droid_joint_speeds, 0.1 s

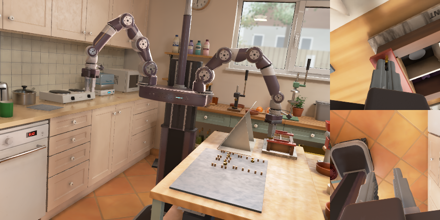R joints 44 23 5 115 1 37 -44, 320 -434 262, 0 0 -100, 0 -100 0, 27. L joints 97 38 33 80 0 29 137, 11 605 113, 0 -1 -100, -80 60 0, 3. Torso joints 870. Base. Camera 1740 576 486, -92 -34 -18, -36 93 10

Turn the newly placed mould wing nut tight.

[0.00, 0.00, 0.00, 0.00, 0.00, 0.00, 0.00, 0.72, -0.01, 0.00, 0.00, 0.00, -0.03, 0.00, -1.96, 1.00, 0.000, 0.000, 0.000, 0.00]
